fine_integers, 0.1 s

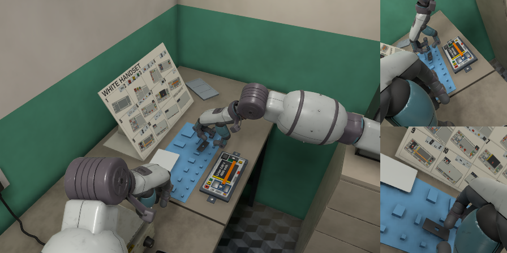R 669 -573 35, 3 0 -100, 99 -12 3, 12, tips 24 35 133, 26 80 135, 8 54 92. L 641 -190 154, 0 0 -100, -2 100 0, 30, tips 21 -33 153, 30 -83 155, 6 -83 154. Base. Camera 368 145 786, 35 -66 -66, -88 -47 0
66909,-57309,3472,23298,20713,359,1200,2420,3475,13308,2607,7994,13500,837,5436,9244,64145,-18964,15382,354,-31411,13,3018,2103,-3262,15308,2969,-8315,15455,600,-8326,15401,0,0,0

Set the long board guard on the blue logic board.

68708,-57390,3201,23409,20391,531,1165,2416,3508,13289,2594,8007,13479,790,5438,9282,64142,-18994,15332,352,-31400,36,3014,2096,-3274,15262,2968,-8330,15423,602,-8346,15409,0,1,2
